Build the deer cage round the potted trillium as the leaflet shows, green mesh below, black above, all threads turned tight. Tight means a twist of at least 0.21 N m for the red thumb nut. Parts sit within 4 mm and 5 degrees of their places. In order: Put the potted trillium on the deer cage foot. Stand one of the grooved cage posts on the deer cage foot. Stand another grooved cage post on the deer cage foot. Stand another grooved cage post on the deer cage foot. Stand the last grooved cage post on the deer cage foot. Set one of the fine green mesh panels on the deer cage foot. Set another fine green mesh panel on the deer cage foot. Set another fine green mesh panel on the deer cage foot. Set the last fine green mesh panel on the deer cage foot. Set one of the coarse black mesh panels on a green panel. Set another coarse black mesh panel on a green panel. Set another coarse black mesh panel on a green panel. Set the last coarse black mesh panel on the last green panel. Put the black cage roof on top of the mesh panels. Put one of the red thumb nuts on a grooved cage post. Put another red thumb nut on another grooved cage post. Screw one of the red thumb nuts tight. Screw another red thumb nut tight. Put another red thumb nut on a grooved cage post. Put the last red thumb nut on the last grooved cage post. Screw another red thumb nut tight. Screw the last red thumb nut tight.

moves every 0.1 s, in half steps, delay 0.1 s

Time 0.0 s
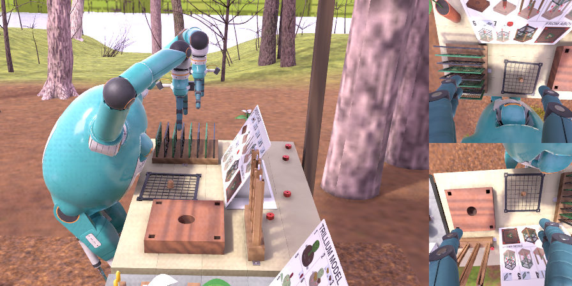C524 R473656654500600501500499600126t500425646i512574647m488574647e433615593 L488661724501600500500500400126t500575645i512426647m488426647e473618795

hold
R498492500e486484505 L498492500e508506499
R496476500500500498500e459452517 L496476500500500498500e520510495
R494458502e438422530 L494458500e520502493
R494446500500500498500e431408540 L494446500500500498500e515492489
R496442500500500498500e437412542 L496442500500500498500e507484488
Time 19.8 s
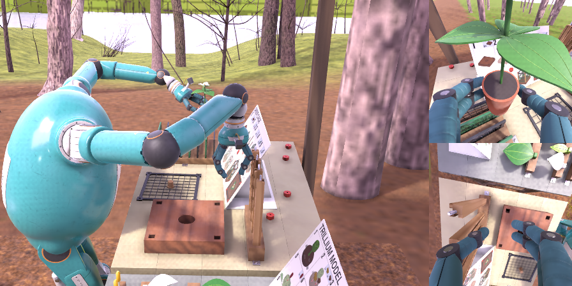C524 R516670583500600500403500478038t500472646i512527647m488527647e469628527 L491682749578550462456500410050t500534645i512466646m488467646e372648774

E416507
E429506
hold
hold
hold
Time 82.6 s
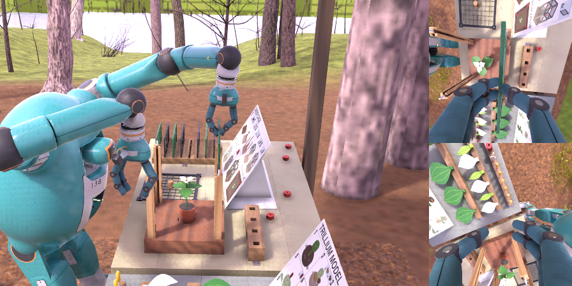C524 R452657531500600500406500535040t500471645i512528646m488528647e389613491 L507649613491600502600509499000t500508645i512492646m488492646e465609666

hold
L500500498
hold
hold
hold
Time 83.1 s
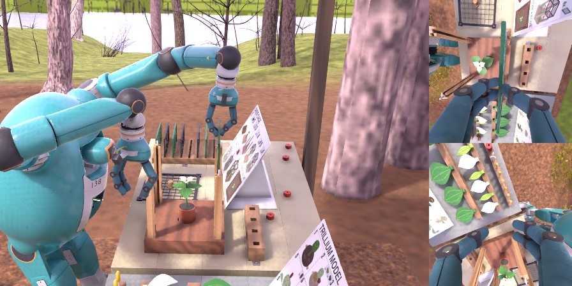C524 R452657531500600500406500535040t500471645i512528646m488528647e389613491 L507649613491600500600509499000t500508645i512492646m488492646e465609667

L500528500
L500558500
L500586502
L500600502t500476486m500523487
L500608502
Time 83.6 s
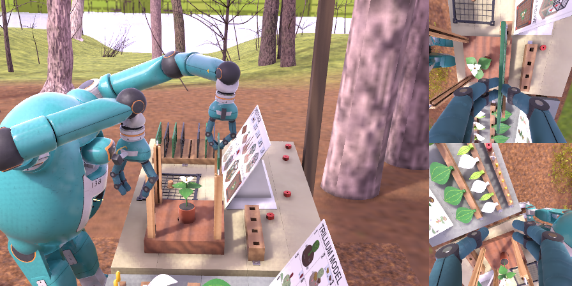C524 R452658531500600500406500535040t500471645i512528646m488528647e389613491 L507664613491600501600509499000t500508645i512492646m488492646e468614671

L498610500
L498610500
L500606500
L500592500
L498574500
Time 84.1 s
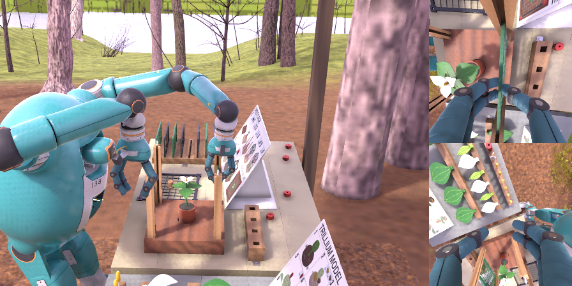C524 R452657531500600500406500535040t500471645i512528646m488528647e389613491 L507694613491600501600509499000t500508645i512492646m488492646e473627675

L498550500
L500530500
L500512500
hold
hold
hold
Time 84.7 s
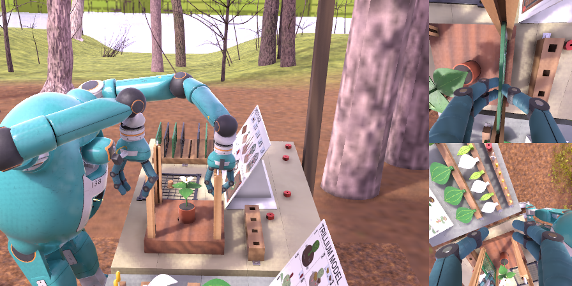C524 R452657531500600500406500535040t500471645i512528646m488528647e389613491 L507703613491600501600509499000t500508645i512492646m488492646e474633675

Lt500481490i500517491m500517491
L500500500t500493498i500506498m500506498
Lt500501500i500499500m500499500
L498494500t500502500i500498500m500498500
L498472500t500503500i500497500m500497500
L498442502t500503499i500496499m500496499
L482416511t500505500i500495500m500495500e487446519
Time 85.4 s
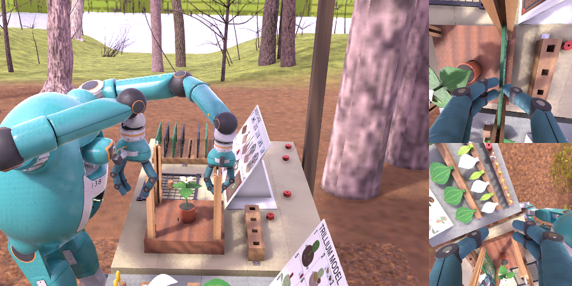C524 R452657531500600500406500535040t500471645i512528646m488528647e390613491 L507699613491600501600509499006t500512646i512489647m488489646e474632675

L463404526t500504500
L448410550
L443428575
L452448596
L461466612
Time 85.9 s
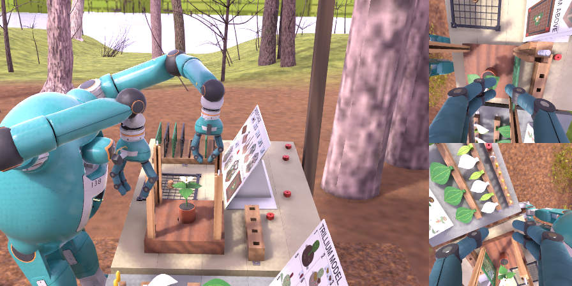C524 R452658530500600500406500535040t500471645i512528646m488528647e389613491 L495677626492600500600508499014t500516645i512485646m488485646e469617690

L473482617
L485492623
L493502624
L499506624500500500500e444508589
L503510624e441508579
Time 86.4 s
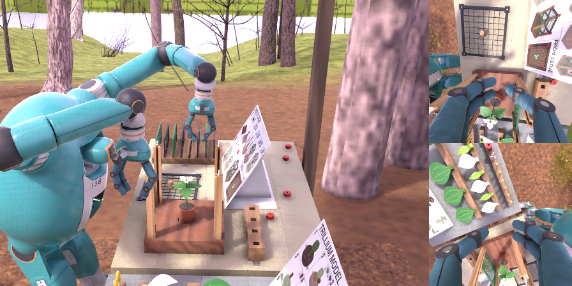C524 R452657531500600500406500535040t500471645i512528646m488528647e389613491 L489674660492600500600508499015t500516645i512485646m488485646e456616720

L505512624e441512571
L507516624
L511516624
L511518624
L509520624502500498500
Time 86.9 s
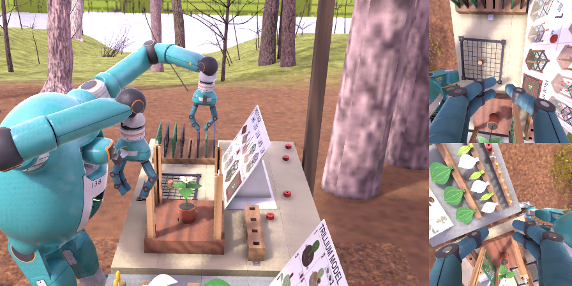C524 R452657531500600500406500535040t500471645i512528646m488528647e389613491 L491678694491600500600509499015t500516645i512485646m488485646e440620739

L511520622
L511522622
L509524622
L507524622
L507526622500502498500
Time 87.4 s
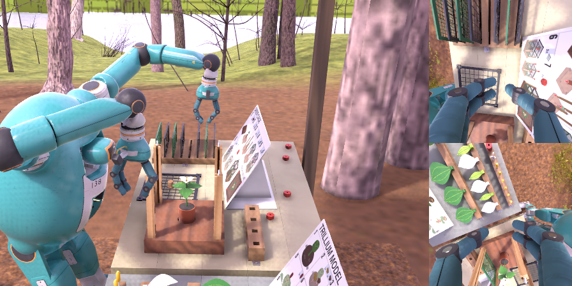C524 R452657531500600500406500535040t500471645i512528646m488528647e389613491 L494684728492600500600508499015t500516645i512485646m488485646e428624748

L505530622
L503536618502500498500
L501542616
L499552604e512508495
L498558582
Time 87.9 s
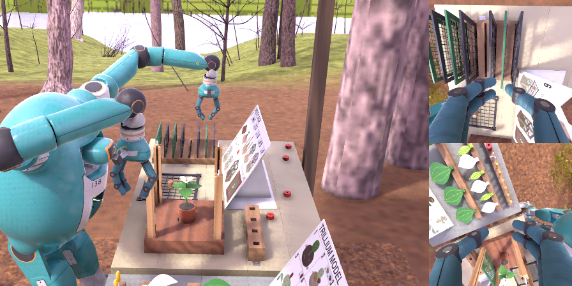C524 R452657531500600500406500535040t500471645i512528646m488528647e389613491 L494694761492600499600508499015t500516645i512485646m488485646e426627750

L498552550
L497542520
L500524502
L500514498
L500508500
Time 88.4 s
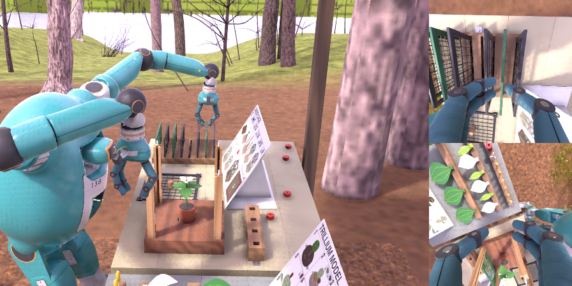C524 R452657531500600500406500535040t500471645i512528646m488528647e389613491 L494705770493600500600507499015t500516645i512485646m488485646e429630749

L500504500
hold
hold
L500500500
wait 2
L502518502
L502536502
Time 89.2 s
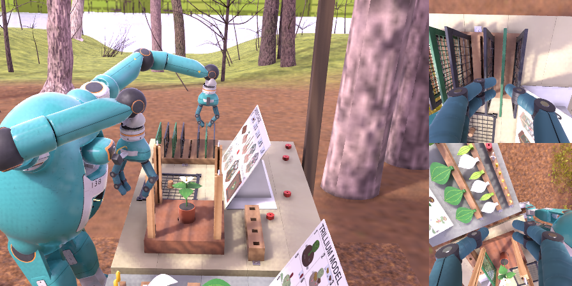C524 R452657531500600500406500535040t500471645i512528646m488528647e390613491 L494705770493600500600507499015t500516645i512485646m488485646e429630749

L502540502
L500534502
L500520500
hold
hold
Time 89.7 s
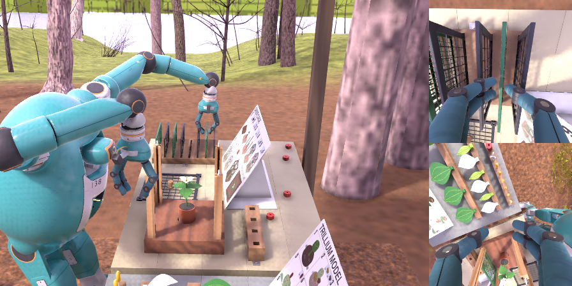C524 R452657531500600500406500535040t500471645i512528646m488528647e390613491 L494714771493600500600507499015t500516645i512485646m488485646e431633749

Lt500496500i500504500m500503500
Lt500495500m500504500
Lt500495500i500505500m500504500
Lt500495500i500505500m500504500
Lt500495500i500505500m500504500
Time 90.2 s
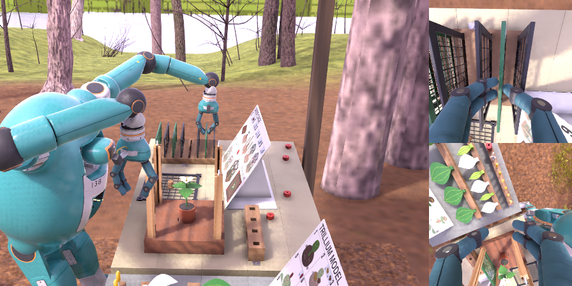C524 R452657531500600500406500535040t500471645i512528646m488528647e390613491 L494714770493600500600507499006t500512646i512489647m488488646e431633749

Lt500497500i500502500m500504500
Lt500499499m500501500
Lt500489495i500509496m500508497
Lt500479488i500517492m500515492
Lt500472483i500522488m500521489
hold
Li500522489
hold
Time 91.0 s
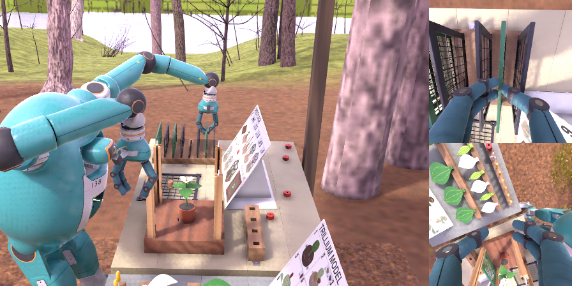C524 R452657531500600500406500535040t500471645i512528646m488528647e390613491 L494714770493600500600507499000t500508645i512491646m488491646e431633749

hold
L500472500
L500442498
L499418486
L499408468
L497410438
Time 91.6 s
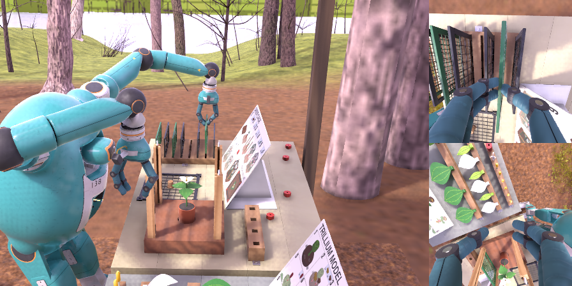C524 R452657531500600500406500535040t500471645i512528646m488528647e390613491 L494700768493600500600507499000t500508645i512491646m488491646e428630750

L496422410
L493436394
L493446388
L493454386
L493456384
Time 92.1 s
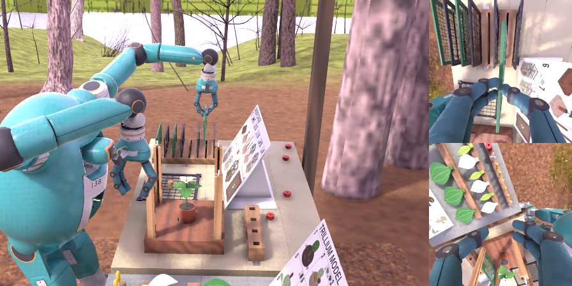C524 R452657531500600500406500535040t500471645i512528646m488528647e390613491 L493682742493600501600507499000t500508645i512491646m488491646e423625751

L493458380
L491460380e529484481
L491460380e535478474
L491458382e541478470
L491460382498500502500e546478464
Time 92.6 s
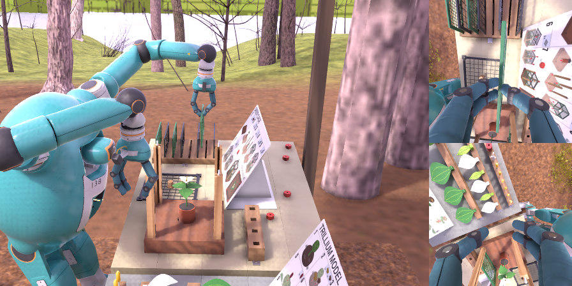C524 R452658531500600500406500535040t500471645i512528646m488528647e390613491 L491670709494600501600506499000t500508645i512491646m488491646e429621746

L491458382
L491458384
L491460384
L491458384
L491458382
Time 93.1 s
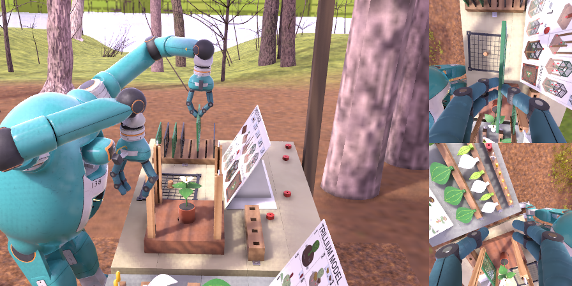C524 R452657531500600500406500535040t500471645i512528646m488528647e390613491 L488659677493600500600507499000t500508645i512491646m488491646e443614734

L491458382t500475485m500521489e545462420
L489458382500504500500
L489458384500528500500
L489460384498554498500
L491460382498574498500
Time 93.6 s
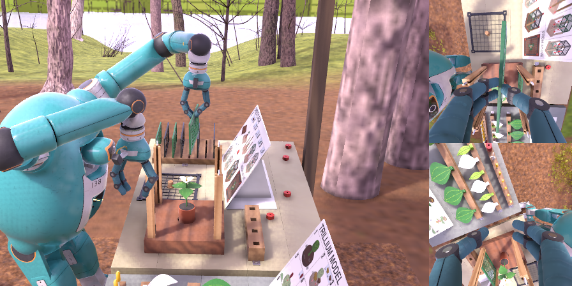C524 R452657531500600500406500535040t500471645i512528646m488528647e390613491 L485647644493600502598507484000t500508645i512491646m488491646e456605711

L489462382498586498500
L489464380500594498500e507472380
L489468380502596498500e491466374
L487472378502594500500e480474371
L489484380502588502500e472484369
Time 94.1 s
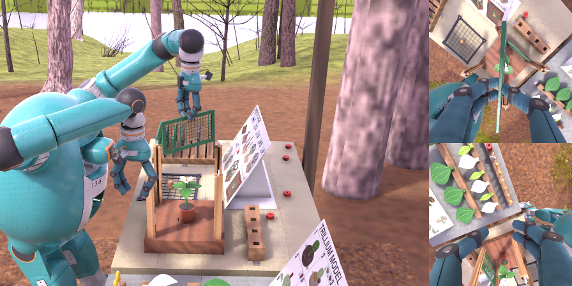C524 R452657531500600500406500535040t500471645i512528646m488528647e389613491 L482637611497600507553507415000t500508645i512492646m488491646e460599678

L491496390500574502500e471498383
L492510406500560500500
L495520442500538500500
L497518474500518500500
L502514494
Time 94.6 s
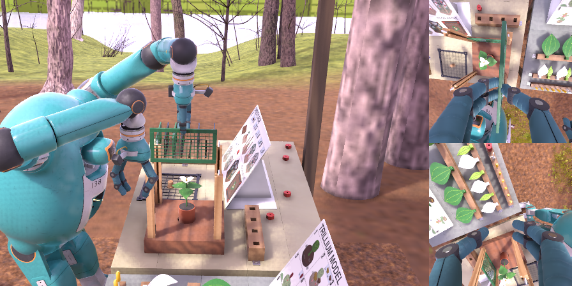C524 R452657530500600500406500535040t500471645i512528646m488528647e390613491 L480638587500600510500510400000t500508645i512492646m488491646e454600649

L500510498
L500506500
hold
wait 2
L500500500
hold
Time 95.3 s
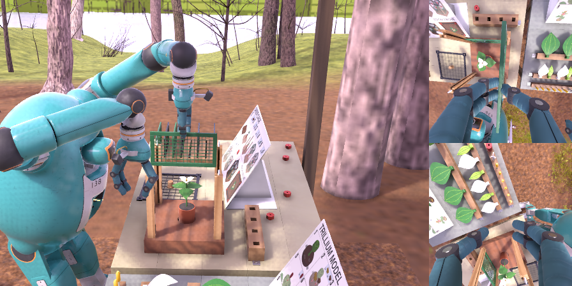C524 R452657531500600500406500535040t500471645i512528646m488528647e389613491 L480640587500600509499509400000t500508645i512492646m488491646e455601648

hold
L494516498502498492500
L488532499501498484500
L492530500
L498520500
L500512500
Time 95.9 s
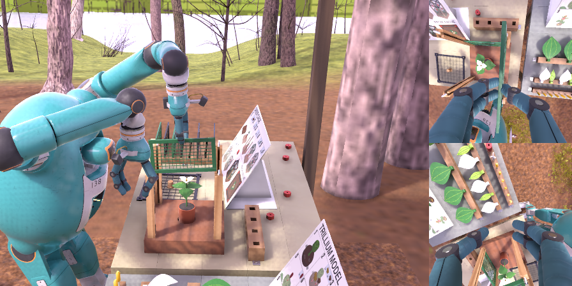C524 R452657531500600500406500535040t500471645i512528646m488528647e389613491 L479646587507599510501510401000t500508645i512492646m488491646e455600651

L498508500500498502500
L502508500500500506500
L508510500500500508500
L510508500500500508500
L508506500500500506500
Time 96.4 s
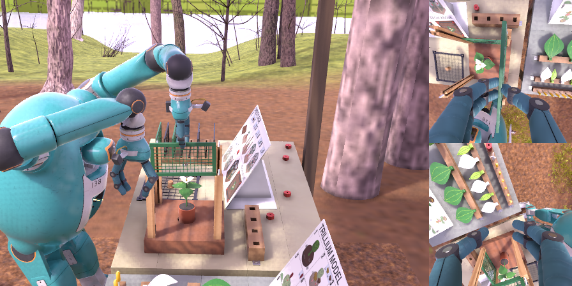C524 R452657531500600500406500535040t500471645i512528646m488528647e389613491 L480648587503599510501510401000t500508645i512492646m488491646e457603651

hold
hold
L500498500500500500500
hold
hold
L500528500
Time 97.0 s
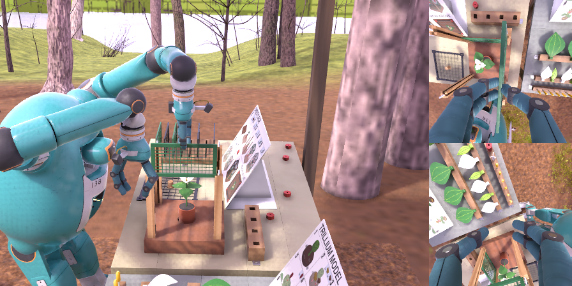C524 R452657531500600500406500535040t500471645i512528646m488528647e389613491 L481649586500599510500510401000t500508645i512492646m488491646e457604650

L500560500
L500586502
L500600500
L500608500
L498610500
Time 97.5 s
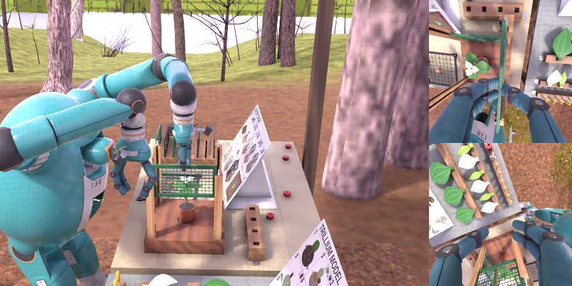C524 R452657531500600500406500535040t500471645i512528646m488528647e390613491 L481670586501599510501510401000t500508645i512492646m488491646e462611652

L498608500
L498608502e516546497
L498592500e512540495
L500576500t500476486i500522488m500522488e510536496
L500552500e506526498
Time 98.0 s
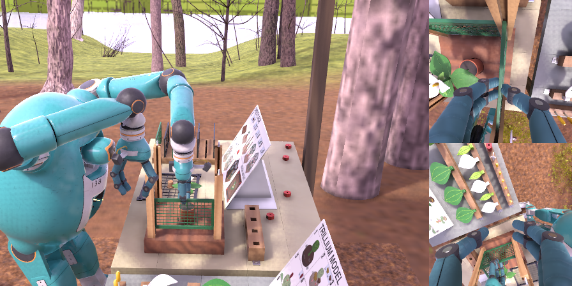C524 R452657531500600500406500535040t500471645i512528646m488528647e389613491 L481698586501599511500511401000t500508645i512492646m488491646e467624652

L500528500e502514500
L500510500e500504500
hold
hold
hold
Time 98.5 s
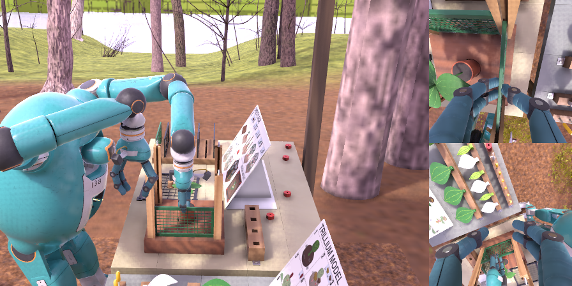C524 R452658531500600500406500535040t500471645i512528646m488528647e389613491 L481703586501599510500510401000t500508645i512492646m488491646e468628651

Lt500481490i500517492m500516492
Lt500493497i500506498m500506498
L500500502t500501500i500499500m500499500
L500494502t500502500i500498500m500498500
L500472500t500503500i500497500m500497500
L500446504t500504500i500496500m500496500
L499432526t500505500i500495500m500496500
L496434552500498502500
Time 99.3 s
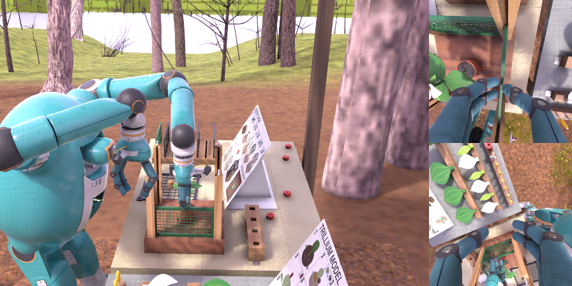C524 R452657530500600500406500535040t500471645i512528646m488528647e389613491 L481697587501599510500510401007t500512645i512488647m488488646e468624653

L496444584500490502500i500498500
L493456610500482500500
L489468623498472498500m500499500
L487478625498464500500e483468625
L488486629500460500500
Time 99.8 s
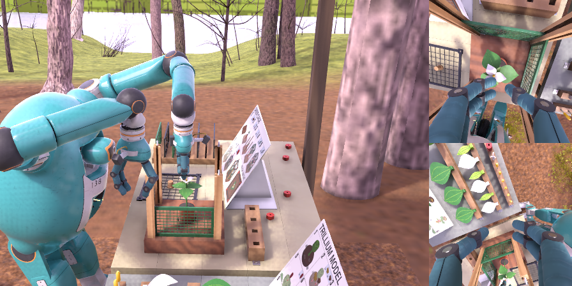C524 R452657531500600500406500535040t500471645i512528646m488528647e389613491 L479683611501600509514509401014t500516645i512485647m488485646e468613678

L488488629500456500500
L486494629498452500500
L486496629500450500500
L486498629500450500500e435502613
L486500627500448500500
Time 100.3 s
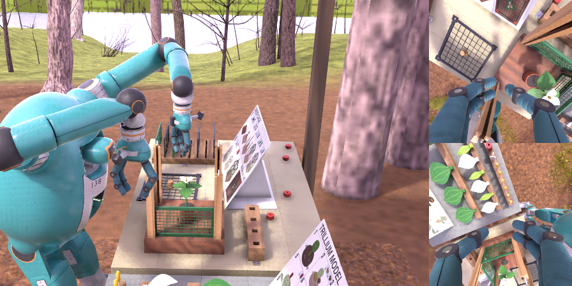C524 R452657531500600500406500535040t500471645i512528646m488528647e389613491 L475680646498600506554506416015t500516645i512485647m488485646e457610714

L485502625500448502500
L485504627500450502500
L486506629500450502500
L486508627500452502500
L483508625502454502500
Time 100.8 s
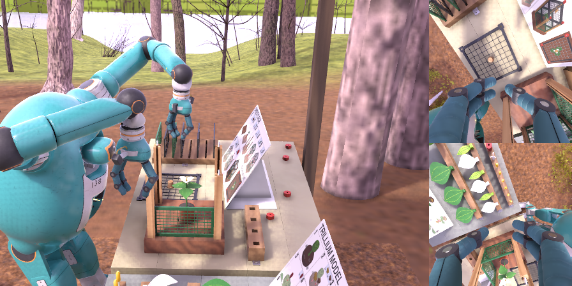C524 R452657531500600500406500535040t500471645i512528646m488528647e389613491 L470681682495600503587505451015t500516645i512485647m488485646e433617742

L484510627502456502500
L486512627502460500500
L485516625502464500500e411536530
L483518625502472502500e425532519
L485520625500480502500e432528513
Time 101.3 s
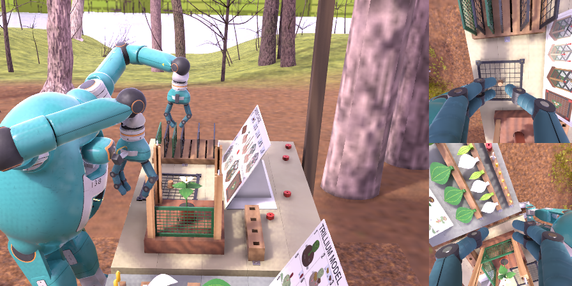C524 R452657531500600500406500535040t500471645i512528646m488528647e389613491 L466685717494600500599506490015t500516645i512485647m488485646e406627756

L485522623502490500500e444518506
L483528623e452516504
L483532623e464512502
L485538621e476508501
L489546607e488504501
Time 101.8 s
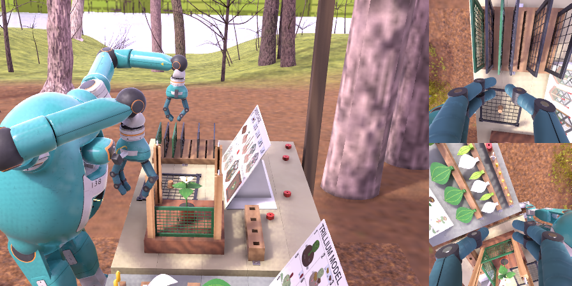C524 R452657531500600500406500535040t500471645i512528646m488528647e389613491 L461692751493600499600507499015t500516645i512485647m488485646e391632758

L492548588e498502500
L494542554
L499530520
L500520504
L502512500
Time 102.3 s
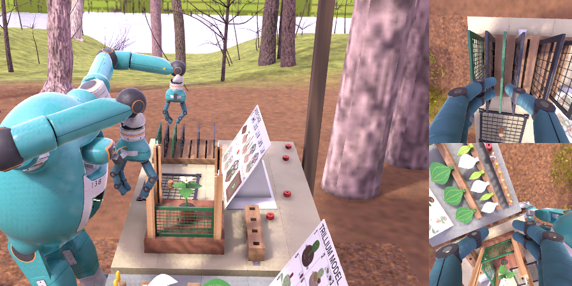C524 R452657531500600500406500535040t500471645i512528646m488528647e390613491 L458703771492600499600508499015t500516645i512485647m488484646e391633758

L502506500
L500504500
hold
hold
hold
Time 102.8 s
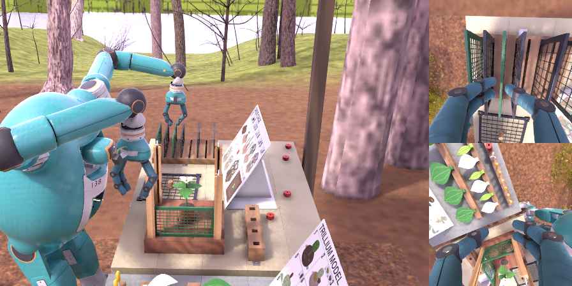C524 R452657531500600500406500535040t500471645i512528646m488528647e390613491 L458705771493600500600507499015t500516645i512485647m488484646e391633758

L500520498
L498538498
L498542498
L500538498
L500522500
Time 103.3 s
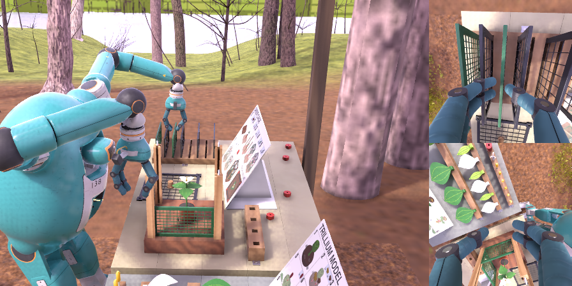C524 R452657531500600500406500535040t500471645i512528646m488528647e390613491 L458713770493600500600507499015t500516645i512485647m488484646e392632758

L500506500
hold
Lt500496500i500504500m500504500
Li500505500
Lt500496500i500505500m500504500
Lt500495500i500505500m500504500
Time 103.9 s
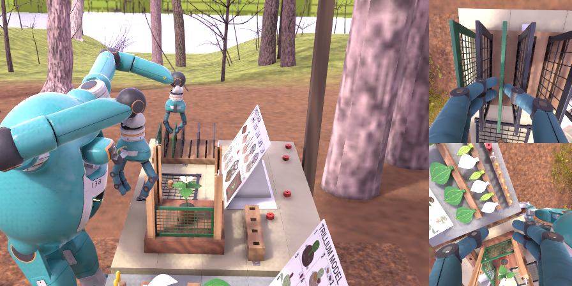C524 R452657531500600500406500535040t500471645i512528646m488528647e390613491 L458715770493600500600507499008t500513645i512488647m488487646e393632758

Li500505500m500504500
Lt500495500i500505500m500504500
Lt500501500i500500499m500505500
Lt500490495i500509496m500507497
Lt500480489i500516492m500514493
Lt500471483i500522489m500519489
L500500500t500473484
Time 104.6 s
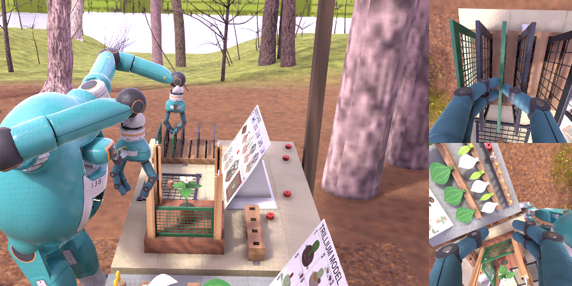C524 R452657531500600500406500535040t500471645i512528646m488528647e390613491 L458715770493600500600507499001t500510645i512492646m488492646e393632758

Lm500519490
hold
hold
L500474500e488508501
L500444498e480508501
L501422486e482504501
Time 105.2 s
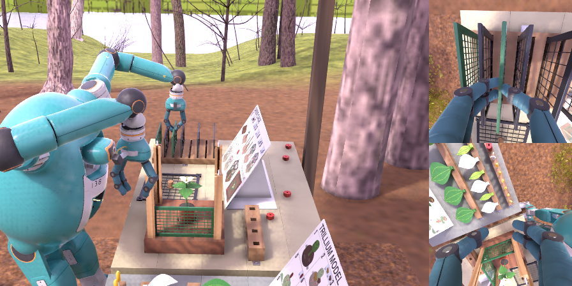C524 R452658531500600500406500535040t500471645i512528646m488528647e390613491 L458711770493600500600507499000t500509645i512492646m488492646e392633758

L503412468
L506410444
L509416422
L512422407e514496499
L512428401e526498501
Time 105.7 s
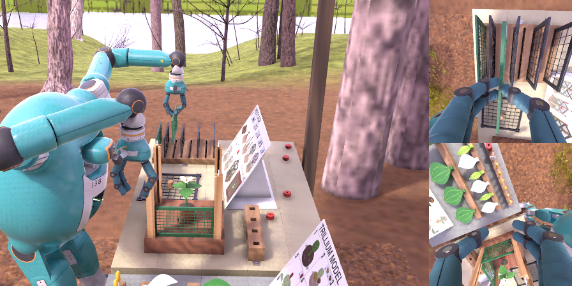C524 R452657531500600500406500535040t500471645i512528646m488528647e389613491 L459687756493600501600507499000t500509645i512492646m488492646e389632758

L514434397
L515438395
L515444393
L515444391
L517446393
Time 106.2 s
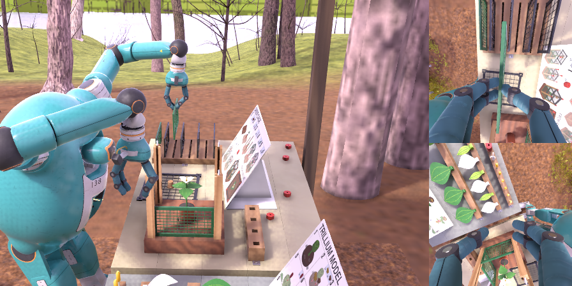C524 R452658531500600500406500535040t500471645i512528646m488528647e389613491 L463670728493600501600507499000t500509645i512492646m488492646e399628757

L517448393498504502500
L519448389498518500500
L519450389498536498500
L519452389498556498500m500520489
L519454391498568500500e579452440
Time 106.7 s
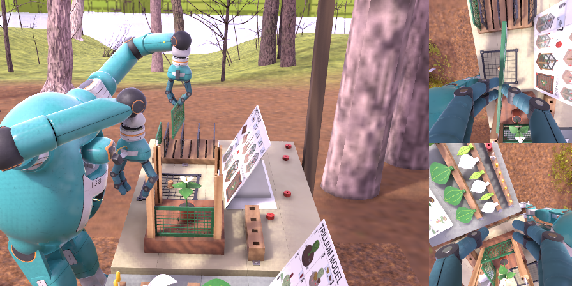C524 R452657531500600500406500535040t500471645i512528646m488528647e389613491 L468655697494600502598506479000t500509645i512492646m488492646e420618749

L521456389500578500500
L523456389500584498500
L523458389500586500500
L523462389500584502500e566464409
L523464387500580502500e562468401
